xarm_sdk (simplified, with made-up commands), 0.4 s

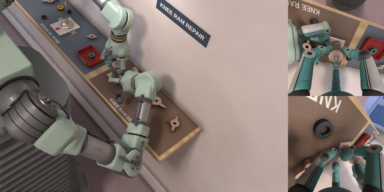R 481 -42 830, 9 69 -72, 8 72 69, 17, tips 0 11 140, 16 10 109, -16 9 109. L 480 -5 897, 0 0 -100, -72 70 0, 32, tips 0 23 146, 20 -12 146, -21 -12 146. Base. Camera -84 -648 1814, 48 40 -79, 75 -65 12
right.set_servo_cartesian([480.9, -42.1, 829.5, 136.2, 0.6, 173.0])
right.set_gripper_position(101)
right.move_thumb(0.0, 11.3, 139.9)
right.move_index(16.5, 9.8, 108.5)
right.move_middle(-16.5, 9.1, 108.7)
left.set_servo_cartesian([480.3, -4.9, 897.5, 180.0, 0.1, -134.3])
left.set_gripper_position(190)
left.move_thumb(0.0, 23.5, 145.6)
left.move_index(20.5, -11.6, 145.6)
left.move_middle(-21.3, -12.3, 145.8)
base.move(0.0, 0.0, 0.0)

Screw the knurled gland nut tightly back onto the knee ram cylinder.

right.set_servo_cartesian([479.0, -43.1, 809.1, 138.0, -0.1, 173.1])
right.set_gripper_position(199)
right.move_thumb(0.0, -36.2, 157.4)
right.move_index(16.5, 9.9, 109.1)
right.move_middle(-16.6, 9.1, 108.7)
left.set_servo_cartesian([482.2, -4.6, 896.3, 180.2, -0.2, -192.3])
left.set_gripper_position(100)
left.move_thumb(0.0, -1.6, 132.5)
left.move_index(-11.4, 6.3, 123.8)
left.move_middle(11.7, 6.6, 123.8)
base.move(0.2, 0.2, 0.0)
